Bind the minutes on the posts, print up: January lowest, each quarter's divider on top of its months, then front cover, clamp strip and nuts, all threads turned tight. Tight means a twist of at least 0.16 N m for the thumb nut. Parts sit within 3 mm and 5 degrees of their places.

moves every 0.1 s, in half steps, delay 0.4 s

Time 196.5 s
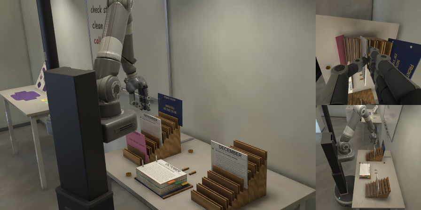C517 R469645741523596515579473555000t500485674i530506688m500506688r470509689e458505663

hold
hold
R506510499500504500500
R512522497500506500500
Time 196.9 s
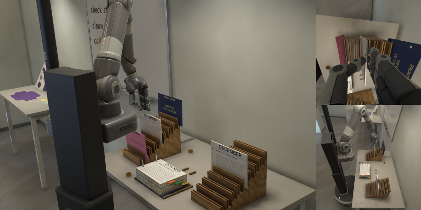C517 R469645741523596515579473555002t500481675i530506688m500506688r470509689e458505663

R512530497500506500500
R508530499
R502530498
R500530498
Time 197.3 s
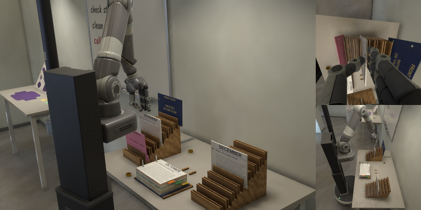C517 R470646740523596515580473553005t500478676i530506688m500506688r470509689e458506664

R495528495500496498500
R493524493500492498500
R495514495502492500500
hold
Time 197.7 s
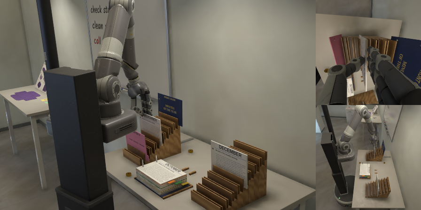C517 R471653740523596514581473551005t500478676i530506688m500506688r470509689e459509669

hold
hold
Rt500512498
hold
